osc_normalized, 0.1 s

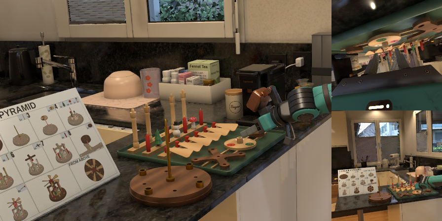R 540 -35 977, 82 -27 -51, 32 95 1, 45. Camera 111 1480 1469, 42 -87 -25, -91 -41 -8

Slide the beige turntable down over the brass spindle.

[0.000, 0.000, 0.000, 0.000, 0.000, 0.000, 0.18]
